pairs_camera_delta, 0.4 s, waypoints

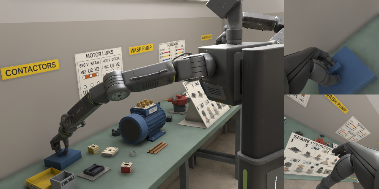R 452 -245 1605, 7 97 23, -50 -17 85, 81, tips 13 -10 103, 18 89 104, 3 90 105, -11 90 102, -24 88 86. L -373 272 1326, 7 97 24, 87 6 -49, 21, tips 12 -21 104, 20 -56 105, 5 -54 105, -9 -34 56, -18 -33 50. Base. Camera 599, -7 -97 -23

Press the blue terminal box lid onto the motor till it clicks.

R: position x=+0 y=+0 z=+0 rotation rx=-0.1 ry=+0.0 rz=+0.1 | L: position x=+0 y=+0 z=+0 grip=-12 thumb thumb_x=+0 thumb_y=-7 thumb_z=+0 index index_x=+0 index_y=+6 index_z=+0 middle middle_x=+0 middle_y=+5 middle_z=+0 ring ring_x=+0 ring_y=+1 ring_z=-1 little little_x=+0 little_y=+0 little_z=+0 | base forward=+0 left=+0 turn_left=+0.0
